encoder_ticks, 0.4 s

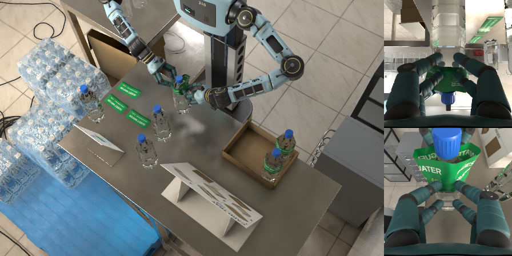R joints 56 50 -81 120 92 -36 53, 370 29 200, 1 82 -57, 100 -1 0, 17, tips 18 -17 131, 19 17 131, -19 15 131, -19 -16 131. L joints 48 76 -73 119 -54 45 12, 369 131 196, -1 -82 -57, 100 -1 0, 16, tips 19 16 131, 19 -16 131, -19 -16 131, -19 18 131. Torso joints 842. Base. Camera 1164 836 1840, -35 -31 -88, -59 80 -5
2681,2615,1126,3409,3094,1644,2652,17,18,-17,131,19,17,131,-19,15,131,-19,-16,131,2595,2912,1217,3402,1434,2563,2187,16,19,16,131,19,-16,131,-19,-16,131,-19,18,131,842,0,0,2048

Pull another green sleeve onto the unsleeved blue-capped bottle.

2654,2615,1120,3382,3106,1655,2605,4,18,-16,131,19,16,132,-19,16,131,-19,-16,131,2577,2894,1207,3373,1430,2560,2162,16,19,16,131,19,-16,132,-19,-16,132,-19,13,131,842,0,0,2048
